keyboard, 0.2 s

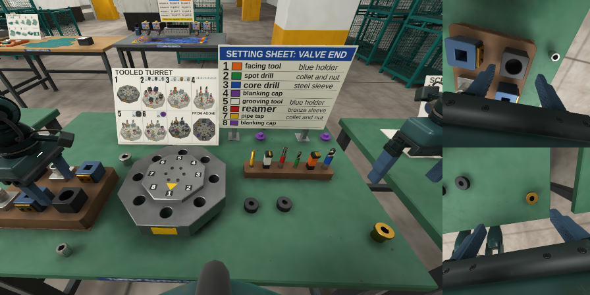R 360 281 248, 0 100 0, 100 0 3, 110. L -400 370 291, 0 100 0, -2 0 -100, 70. Base. Head -2 40. Camera 506, 0 65 76, 100 0 0

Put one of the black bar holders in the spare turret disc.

L> a1 f5 w3
